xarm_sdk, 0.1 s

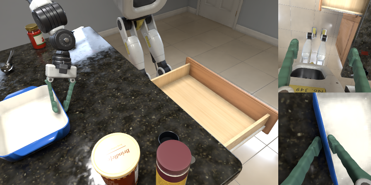R 522 -735 939, 38 -41 -83, -5 -91 42, 15. L 349 -66 1336, 0 0 -100, 0 -100 0, 124. Camera 1117 -723 1451, -65 36 -67, 53 85 -5
right.set_servo_cartesian([522.4, -735.3, 938.7, 153.1, -21.5, 7.5])
right.set_gripper_position(102)
left.set_servo_cartesian([349.1, -66.1, 1335.7, 180.0, 0.0, 0.0])
left.set_gripper_position(850)

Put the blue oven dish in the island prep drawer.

right.set_servo_cartesian([522.4, -734.5, 939.7, 152.9, -21.5, 7.5])
right.set_gripper_position(0)
left.set_servo_cartesian([348.9, -66.0, 1336.0, 180.0, 0.0, 0.0])
